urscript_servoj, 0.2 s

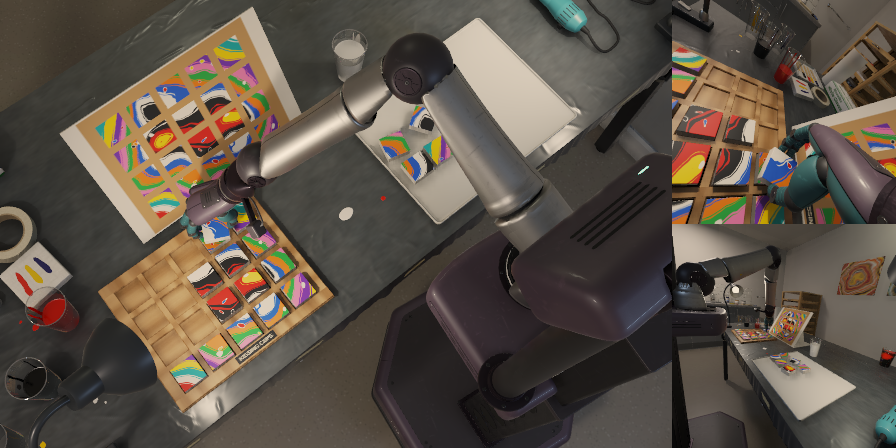R joints -15 63 36 86 -31 10 -19, 476 425 70, 0 -1 -100, 29 96 -1, 45, tips 15 16 124, 23 76 125, 6 76 125, -11 42 56, -22 41 51. Torso joints 709. Base. Camera -64 463 1448, 29 -17 -94, -51 -86 0
servoj([-0.2546, 1.0993, 0.6197, 1.5077, -0.5339, 0.1696, -0.3313])
rq_move(135)
set_thumb([0.015, 0.016, 0.124])
set_index([0.023, 0.076, 0.125])
set_middle([0.006, 0.076, 0.125])
set_ring([-0.011, 0.042, 0.056])
set_little([-0.022, 0.041, 0.051])
set_torso([0.709])
set_base([0.000, 0.000, 0.0000])

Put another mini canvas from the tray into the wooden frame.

servoj([-0.2433, 1.2653, 0.8161, 1.3103, -0.5993, 0.3756, -0.5585])
rq_move(174)
set_thumb([0.016, 0.030, 0.122])
set_index([0.023, 0.069, 0.124])
set_middle([0.006, 0.069, 0.124])
set_ring([-0.011, 0.043, 0.056])
set_little([-0.021, 0.040, 0.052])
set_base([0.000, 0.000, -0.0001])
